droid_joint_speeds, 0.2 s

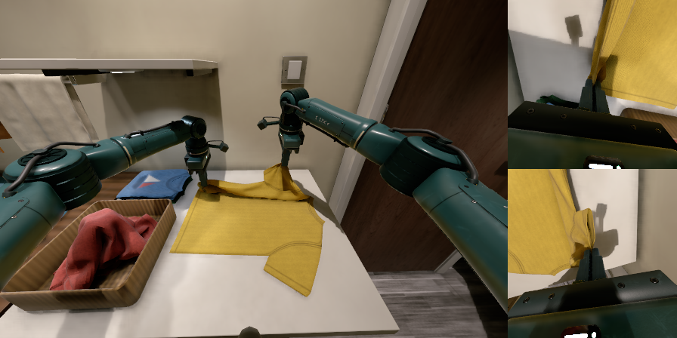R joints 95 13 -80 50 -99 95 -54, 636 -120 140, 16 0 -99, 99 1 16, 3. L joints 94 18 -94 50 93 -87 -59, 627 169 62, 5 0 -100, -100 1 -5, 3. Torso joints 256. Base. Head -1 31. Camera 119 -2 426, 85 -2 -52, -2 -100 0

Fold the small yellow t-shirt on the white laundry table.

[0.01, -0.10, -0.06, -0.23, -0.18, -0.31, -0.13, 0.99, -0.02, -0.05, 0.00, -0.11, -0.07, 0.10, -0.06, 0.98, 0.000, 0.000, 0.000, 0.00, 0.00, 0.00]
